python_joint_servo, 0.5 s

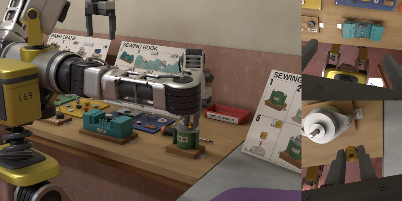R joints 84 85 -78 120 -87 95 24, 343 -367 129, 0 0 -100, 19 -98 0, 21. L joints 142 21 -104 93 -42 96 -112, 346 52 367, 0 0 -100, 0 -100 0, 110. Torso joints 375. Base. Camera -674 -1096 608, 71 63 -31, 66 -75 0
right.servo_j([1.472, 1.479, -1.363, 2.093, -1.521, 1.666, 0.425])
right.gripper.move(0.021)
left.servo_j([2.486, 0.369, -1.807, 1.615, -0.725, 1.671, -1.954])
left.gripper.move(0.110)
torso.move(0.375)
base.move(0.000, 0.000, 0.000)

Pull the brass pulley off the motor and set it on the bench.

right.servo_j([1.258, 1.646, -1.517, 2.105, -1.690, 1.337, 0.846])
right.gripper.move(0.000)
left.servo_j([2.486, 0.369, -1.808, 1.616, -0.725, 1.671, -1.954])
